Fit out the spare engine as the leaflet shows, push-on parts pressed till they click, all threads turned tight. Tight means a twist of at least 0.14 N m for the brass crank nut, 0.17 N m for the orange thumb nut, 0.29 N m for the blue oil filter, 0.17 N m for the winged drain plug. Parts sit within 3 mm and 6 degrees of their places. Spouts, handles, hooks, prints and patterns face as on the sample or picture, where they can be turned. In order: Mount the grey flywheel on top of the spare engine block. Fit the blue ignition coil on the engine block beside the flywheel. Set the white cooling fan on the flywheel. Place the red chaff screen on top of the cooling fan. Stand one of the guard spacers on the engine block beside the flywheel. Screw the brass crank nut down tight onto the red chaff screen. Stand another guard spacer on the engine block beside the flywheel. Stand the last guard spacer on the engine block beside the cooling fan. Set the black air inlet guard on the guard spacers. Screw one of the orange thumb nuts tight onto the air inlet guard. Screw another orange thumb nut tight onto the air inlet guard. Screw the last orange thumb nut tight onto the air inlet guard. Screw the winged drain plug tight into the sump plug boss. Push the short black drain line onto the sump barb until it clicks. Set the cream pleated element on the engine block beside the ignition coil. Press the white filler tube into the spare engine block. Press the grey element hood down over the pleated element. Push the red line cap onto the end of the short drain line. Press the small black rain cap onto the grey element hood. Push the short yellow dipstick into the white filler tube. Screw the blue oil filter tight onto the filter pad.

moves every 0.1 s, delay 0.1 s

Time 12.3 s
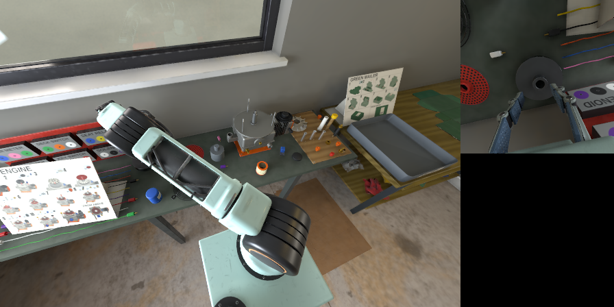C552 R385663382494598517405500470067e447562312

R493518496
R495519498
R498518499
R500513500
R500508500
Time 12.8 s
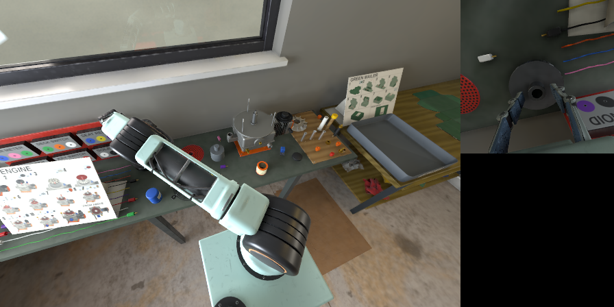C552 R383672380495599516405500470067e446570313

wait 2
R500500500
hold
R500501500500500500460
R500500500500500500460
R500500500500500500460
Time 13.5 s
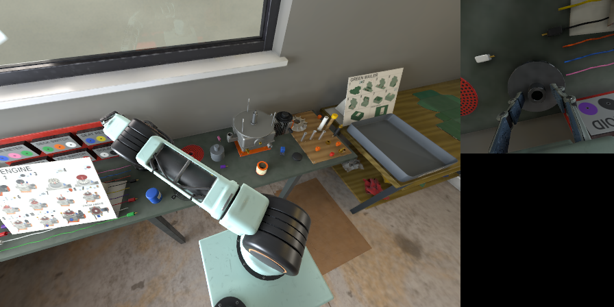C552 R383674381494598517405500470067e446571313

R500500500500500500460
R500500500500500500460
R500500500500500500490
R500500500500500500490
R500500500500500500490
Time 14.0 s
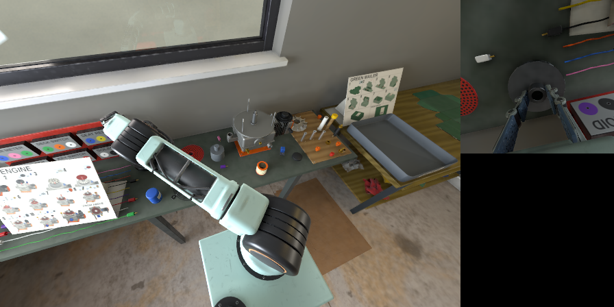C552 R383673381495598517405500470041e446571313

hold
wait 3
R501498495
R504494489
R509485482
R515474480e501458480
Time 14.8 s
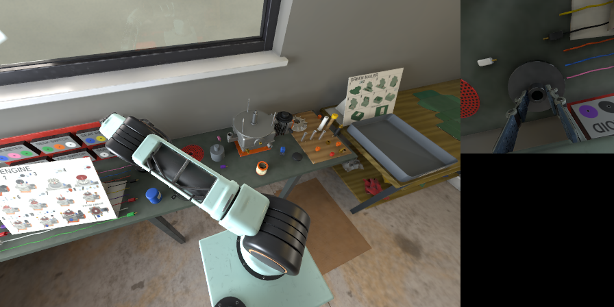C552 R385673377495599516405500470041e446567311

R522459490500501500500e508454486
R529452502e515455494
R532450510e519457497
R532452510e520462497
R530453509e520465496
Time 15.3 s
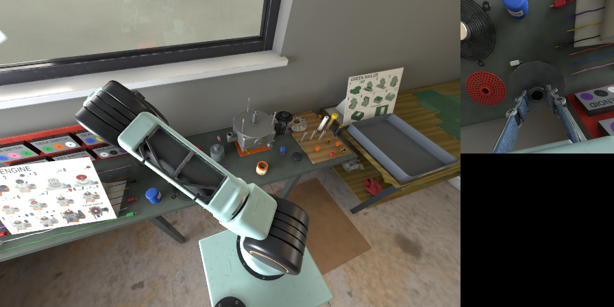C552 R398652375495599516404500471041e451544305

R530453509
R531452509
R531453509
R531453509
R531454508500501500500
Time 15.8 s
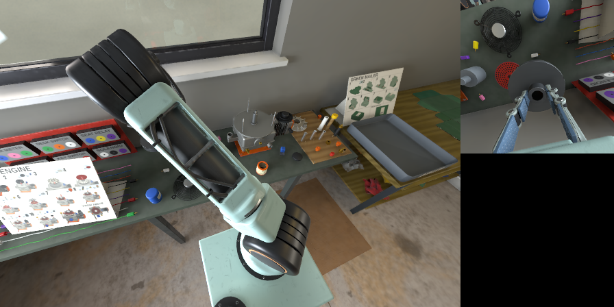C552 R415628380495599516404500471041e463526302

R530455508
R528458507
R523463507
R518471505
R512480503
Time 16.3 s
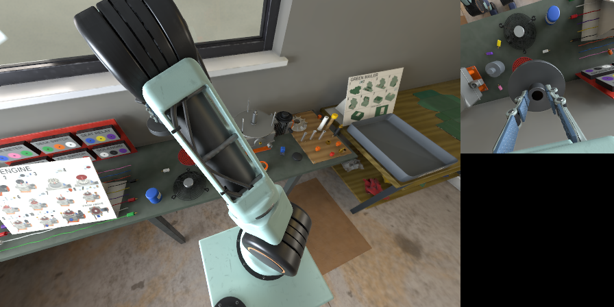C552 R429608384495599516404499471041e475515300

R508487502
R503493501
R501495500
hold
hold
hold
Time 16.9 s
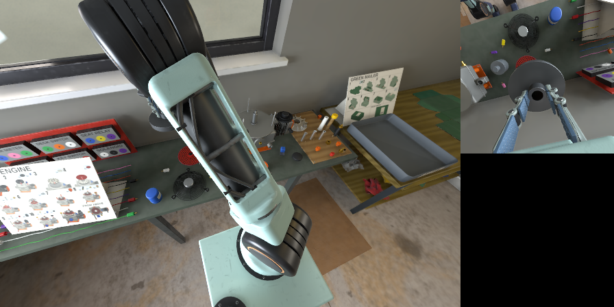C552 R432604385495599516404500471041e478513300

hold
B500497500
B499493500
B499487500
B499482500
B499478500
